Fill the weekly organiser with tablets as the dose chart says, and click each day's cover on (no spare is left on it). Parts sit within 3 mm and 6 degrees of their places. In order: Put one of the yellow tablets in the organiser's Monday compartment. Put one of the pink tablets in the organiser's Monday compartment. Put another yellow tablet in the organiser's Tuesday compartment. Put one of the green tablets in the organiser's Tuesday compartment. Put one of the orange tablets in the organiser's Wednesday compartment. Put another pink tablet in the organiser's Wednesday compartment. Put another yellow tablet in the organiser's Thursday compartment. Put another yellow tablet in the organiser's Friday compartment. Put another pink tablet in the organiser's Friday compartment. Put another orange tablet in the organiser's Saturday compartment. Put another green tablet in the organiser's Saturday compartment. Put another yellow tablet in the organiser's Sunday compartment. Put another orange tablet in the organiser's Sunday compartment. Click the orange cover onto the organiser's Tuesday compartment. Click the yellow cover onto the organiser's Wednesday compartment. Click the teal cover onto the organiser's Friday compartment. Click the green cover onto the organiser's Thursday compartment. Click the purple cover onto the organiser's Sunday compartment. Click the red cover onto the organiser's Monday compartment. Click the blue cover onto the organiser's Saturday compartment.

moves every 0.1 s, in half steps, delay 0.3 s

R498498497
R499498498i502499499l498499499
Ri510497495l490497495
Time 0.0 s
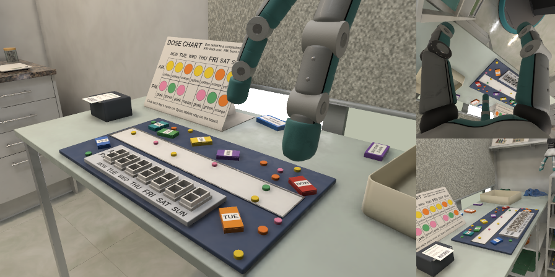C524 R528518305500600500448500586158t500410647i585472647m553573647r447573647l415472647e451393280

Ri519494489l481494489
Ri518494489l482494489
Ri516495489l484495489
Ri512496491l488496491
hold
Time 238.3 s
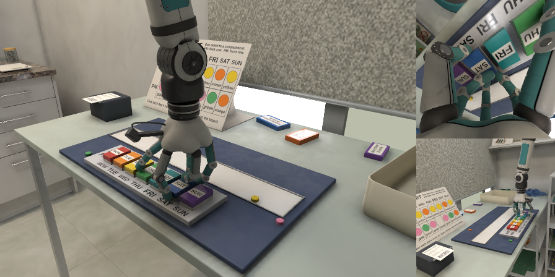C524 R489587388500600502568499574049t500448647i612463630m513519646r488519646l510504629e464427368

R499490498m502497500r495497501l488494510
hold
hold
hold
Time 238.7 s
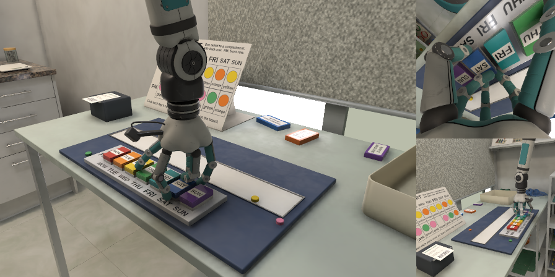C524 R489586388500600502567499574053t500448647i612463630m515520649r483520649l507502633e464426367

hold
Rt500479499m503507499r502509499l503502498
Rt500471498m502507499r504512499l505503498
Rt500472497m502507499l506505497
R499498496t500494499m500500499r501499498l502502499
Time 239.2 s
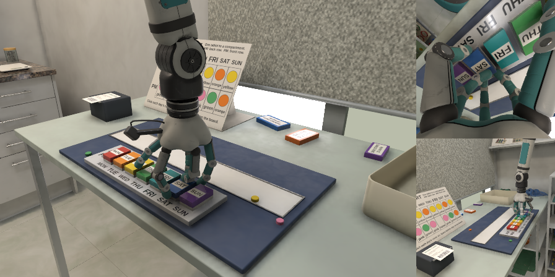C524 R489585388500600502567498574055t500446647i612463630m516520648r482520649l505501634e463426367

Rt500509501m499497499r500493498l499499500
Rt500513501m499496499l497498501
Rt500509501m499497500
Rr500498500
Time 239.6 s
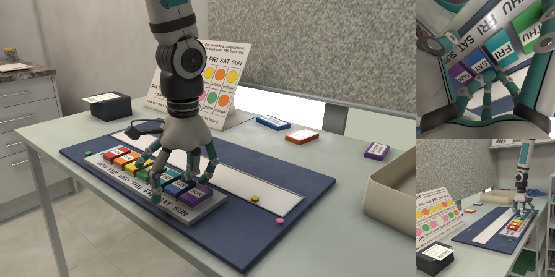C524 R489585388500600502567499574074t500425646i612463630m517524647r485526647l509504632e463426367

hold
Rt500501500
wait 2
R499480498
R499458498
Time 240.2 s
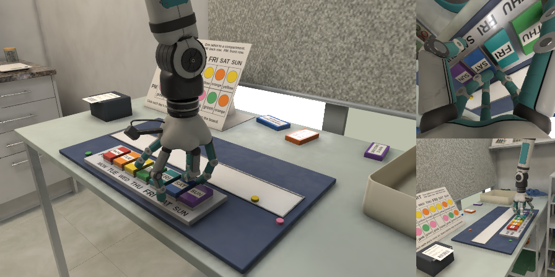C524 R489585388500600502567499574063t500435647i612463630m516522647r485522647l507503633e463426367

R502432499
R506414504
R512404510498500501500
R520404520
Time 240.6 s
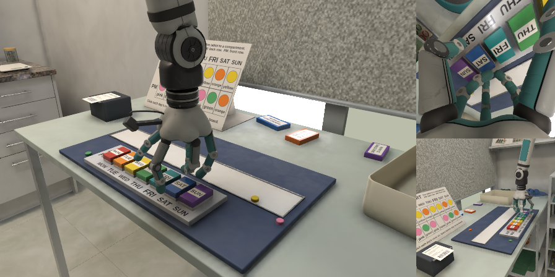C524 R489577389500600502567498574063t500435647i612463630m516522647r485522647l507503633e459419364

R528412530498500501500
R529426532498500501500
R524446525
R517464517
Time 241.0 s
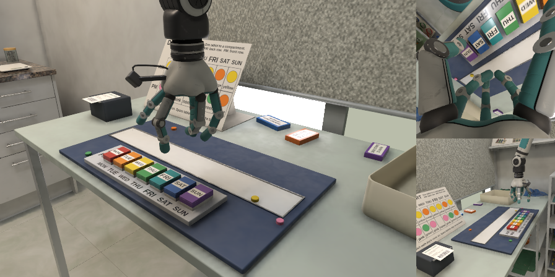C524 R493556393500600501567499574063t500435647i612463630m516522647r485522647l507503633e450408358

R509482507
hold
hold
R499498496
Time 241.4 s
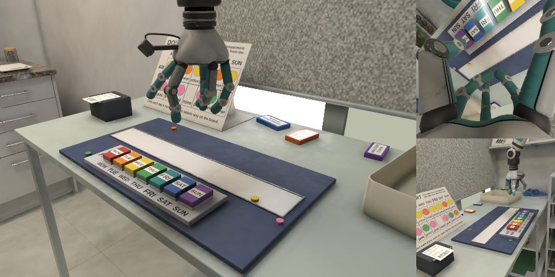C524 R497548398500600500567500574063t500435647i612463630m516522647r485522647l507503633e447406356

hold
hold
hold
hold
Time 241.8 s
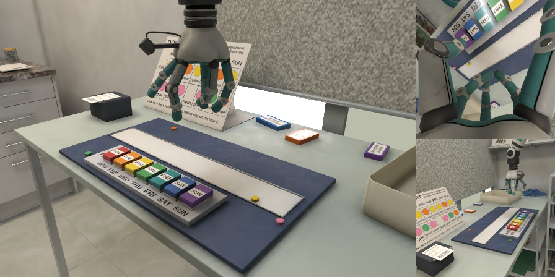C524 R497548398500600500567500574063t500435647i612463630m516522647r485522647l507503633e447406356

hold
hold
hold
hold
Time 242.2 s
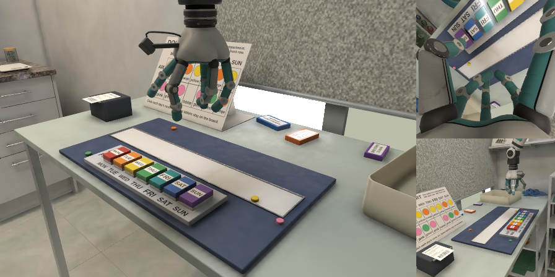C524 R497548398500600500567500574063t500435647i612463630m516522647r485522647l507503633e447406356

done
